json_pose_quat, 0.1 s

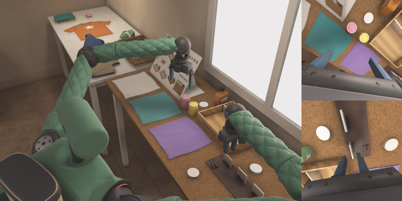R 623 -312 103, 0 0 -100, -91 41 0, 30. L 796 82 231, 0 0 -100, 0 -100 0, 110. Base. Camera -282 -662 1057, 60 54 -59, 65 -76 -4
{"right": {"position": [0.623, -0.312, 0.103], "rotation": [0.001, -0.543, 0.840, -0.001], "gripper": 0.030}, "left": {"position": [0.796, 0.082, 0.231], "rotation": [0.001, -1.000, 0.000, 0.001], "gripper": 0.110}, "base": [0.000, 0.000, 0.000]}

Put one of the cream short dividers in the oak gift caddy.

{"right": {"position": [0.623, -0.312, 0.092], "rotation": [-0.001, -0.543, 0.840, 0.000]}, "left": {"position": [0.797, 0.082, 0.230]}}
